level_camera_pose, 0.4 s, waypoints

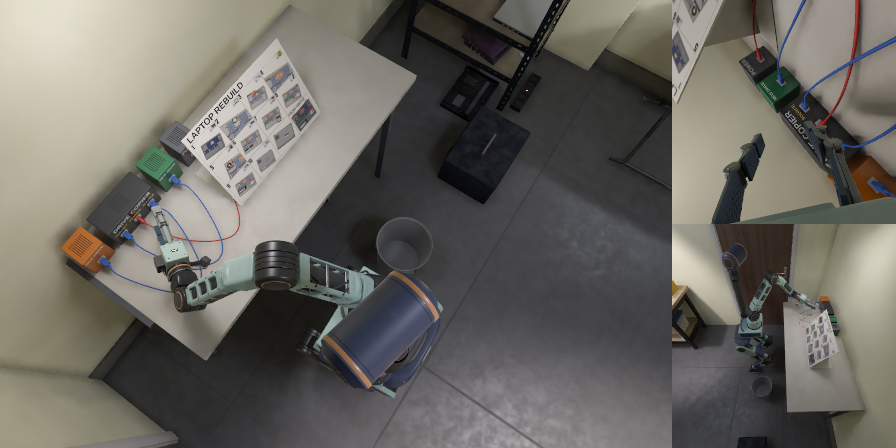R -512 1369 490, -48 26 84, -18 91 -38, 70. Base. Camera 1501, 0 94 33, 100 0 0
R372842373452526584482591462070 B500500500

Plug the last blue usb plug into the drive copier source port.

R381828366448536578470577444070 B501500500
